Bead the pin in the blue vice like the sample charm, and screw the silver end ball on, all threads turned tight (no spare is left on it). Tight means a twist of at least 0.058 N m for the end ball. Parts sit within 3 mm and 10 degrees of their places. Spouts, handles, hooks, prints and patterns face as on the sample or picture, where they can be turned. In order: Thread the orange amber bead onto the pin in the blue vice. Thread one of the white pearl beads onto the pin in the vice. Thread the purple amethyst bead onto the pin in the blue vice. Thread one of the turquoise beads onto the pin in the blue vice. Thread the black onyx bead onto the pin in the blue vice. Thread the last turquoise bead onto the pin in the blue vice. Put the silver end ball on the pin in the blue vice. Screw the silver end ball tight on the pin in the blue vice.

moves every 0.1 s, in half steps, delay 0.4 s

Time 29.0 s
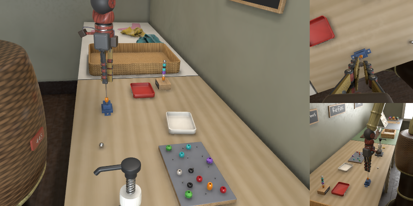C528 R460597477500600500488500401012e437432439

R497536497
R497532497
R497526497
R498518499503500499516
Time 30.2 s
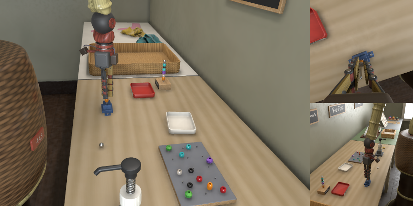C528 R460612477500600501488500401019e441444445

hold
R499484497
R499468497
R499448497
R497432497
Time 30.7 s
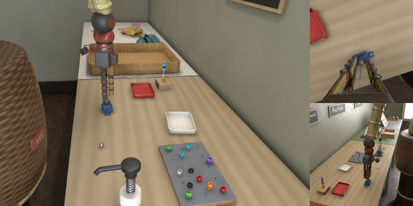C528 R460612477500600500488500401028e441444445

R501414496500506500500
R508408490498512499500
R533430468497516501500
R560462443499520502500
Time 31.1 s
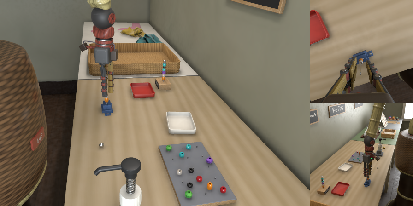C528 R460602477500600501488501401028e438436441

R578492429499522502500
R582508424498522499500
R580518423498522499500
R577520424499522497500
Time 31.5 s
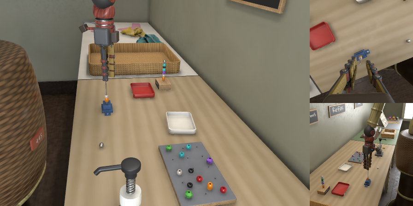C528 R464589473500600500479500402028e439425431

R579518425499522497500
R579518425499522497500
R579520425499522497500
R580520423498522499500
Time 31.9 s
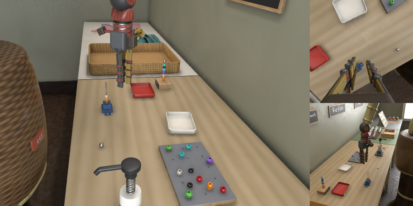C528 R484592456499600500462500408028e451427423

R581520426500522500500
R581520426501522498500
R579520425499522497500
R579518425499522497500
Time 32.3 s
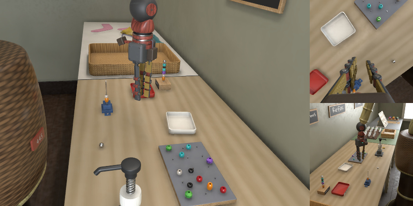C528 R501596440499600500447500415028e463432414

R579520425499522497500
R579520425499522497500
R581520426499522497500
R581520426499522497500
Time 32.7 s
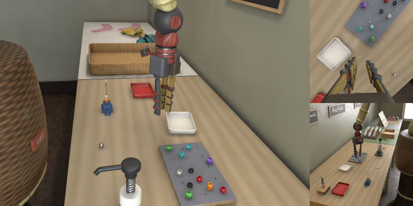C528 R516600427499600501436500423028e474438404

R576522428498522499500
R569524436498522499500
R553528449499522497500
R537532463499522497500
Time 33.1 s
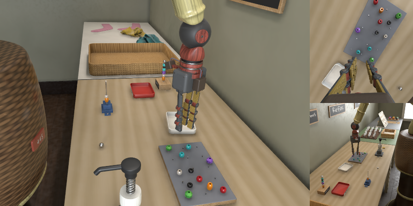C528 R534605411499600501424500435028e484445394

R521530478499518497500
R508524490499514497500
R499512497501508498500
hold
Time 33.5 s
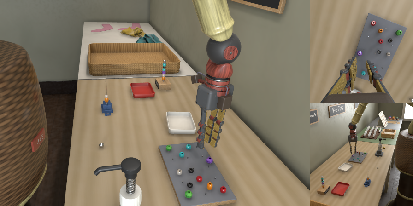C528 R547611399499600500414499448028e491454387

hold
hold
R499502497
R500510496
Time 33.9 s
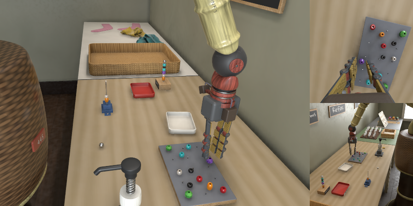C528 R549616397500600500410500456028e492457387

R497518497
R497520497
R496516499
R498508499
